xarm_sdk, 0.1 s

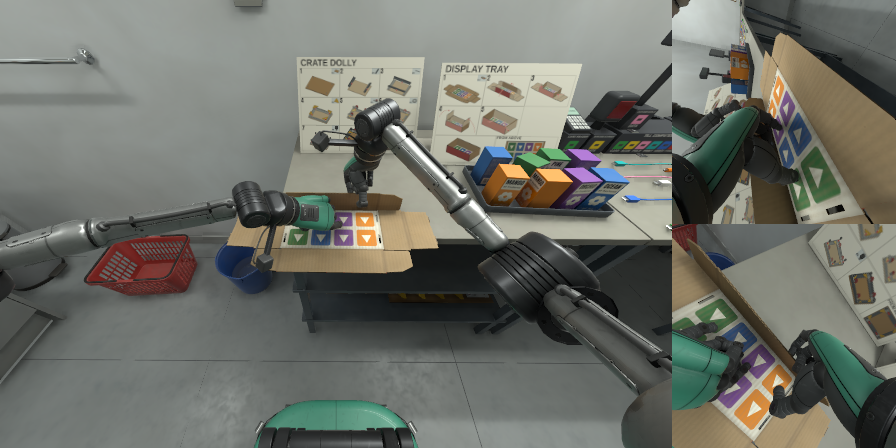R 580 -50 54, -33 -9 -94, 91 23 -34, 32, tips 16 14 108, 16 80 108, 6 43 74, -10 40 66, -22 39 60. L 542 38 13, 60 -2 -80, 2 100 0, 48, tips 9 -6 125, 12 -94 126, 6 -44 68, -10 -40 61, -21 -40 55. Base. Head 0 38. Camera 156 0 437, 68 0 -74, 0 -100 0
right.set_servo_cartesian([579.5, -49.6, 53.6, -160.1, 0.1, 104.2])
right.set_gripper_position(287)
right.move_thumb(15.6, 14.3, 108.0)
right.move_index(15.5, 79.9, 108.3)
right.move_middle(6.3, 43.5, 74.2)
right.move_ring(-9.8, 40.0, 66.5)
right.move_little(-21.6, 39.1, 59.8)
left.set_servo_cartesian([542.3, 38.2, 12.9, -179.8, 37.2, 178.8])
left.set_gripper_position(422)
left.move_thumb(9.1, -6.3, 125.4)
left.move_index(11.6, -94.1, 125.9)
left.move_middle(6.0, -43.7, 68.4)
left.move_ring(-9.5, -39.9, 60.7)
left.move_little(-21.0, -39.6, 54.7)
base.move(0.0, 0.0, 0.0)
head.move(0.1, 38.0)

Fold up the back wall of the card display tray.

right.set_servo_cartesian([556.2, -49.6, 47.6, -159.7, 0.0, 104.3])
right.set_gripper_position(262)
right.move_thumb(15.5, 14.2, 108.0)
right.move_index(16.5, 73.0, 107.3)
right.move_middle(6.3, 43.5, 75.1)
right.move_ring(-9.8, 40.0, 66.9)
right.move_little(-21.4, 39.2, 59.9)
left.set_servo_cartesian([543.2, 42.6, 0.2, -181.1, 36.0, 178.5])
left.set_gripper_position(445)
left.move_thumb(15.1, -1.3, 125.4)
left.move_index(15.6, -92.1, 126.5)
left.move_middle(6.0, -43.7, 65.4)
left.move_ring(-9.6, -40.0, 59.4)
left.move_little(-20.8, -39.8, 53.2)
base.move(-0.1, 0.2, 0.0)
